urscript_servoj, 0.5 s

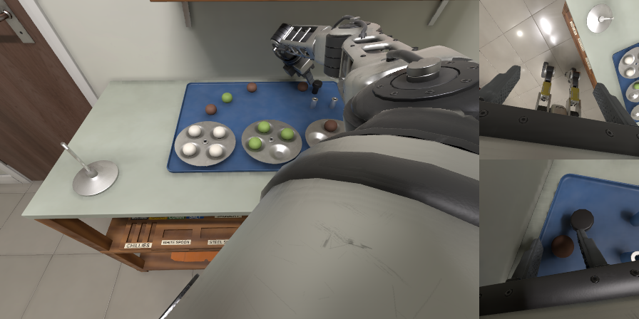R joints 61 66 -77 36 -128 70 93, 350 -773 61, -23 -60 -77, -93 36 0, 52. L joints 141 16 -122 68 -40 98 -139, 461 108 434, 0 0 -100, 0 -100 0, 110. Torso joints 394. Base. Head -51 52. Camera 87 -58 480, 39 -48 -79, -78 -63 0
servoj([1.0657, 1.1521, -1.3391, 0.6316, -2.2337, 1.2214, 1.6236]) # right
rq_move(134) # right
servoj([2.4679, 0.2719, -2.1349, 1.1912, -0.7018, 1.7042, -2.4174]) # left
rq_move(0) # left
set_torso([0.394])
set_base([0.000, 0.000, 0.0000])
set_head([-0.8902, 0.9080])

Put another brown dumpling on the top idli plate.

servoj([1.0312, 1.0942, -1.3410, 0.5379, -2.2259, 1.1637, 1.6144]) # right
rq_move(141) # right
set_base([0.000, 0.000, 0.0002])
set_head([-0.8925, 0.9064])
